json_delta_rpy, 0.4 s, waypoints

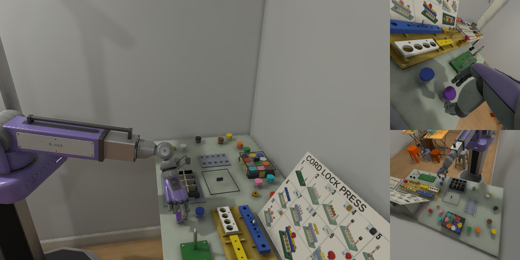R 683 -3 851, 0 0 -100, 55 -84 0, 46, tips 15 16 122, 24 77 123, 6 78 123, -8 31 79, -18 32 70. Base. Camera 823 -731 1539, -11 90 -43, 99 13 1

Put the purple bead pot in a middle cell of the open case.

{"arm": {"position": {"x": -0.2, "y": -0.8, "z": -10.9}, "rotation": {"roll": 0.1, "pitch": -0.1, "yaw": 0.0}, "grip": 0.40, "thumb": {"thumb_x": 0.0, "thumb_y": 2.8, "thumb_z": 0.0}, "index": {"index_x": 0.0, "index_y": -5.6, "index_z": 0.0}, "middle": {"middle_x": 0.0, "middle_y": -7.7, "middle_z": 0.0}, "ring": {"ring_x": 0.0, "ring_y": 0.0, "ring_z": -1.1}, "little": {"little_x": 0.4, "little_y": 0.4, "little_z": 0.1}}}
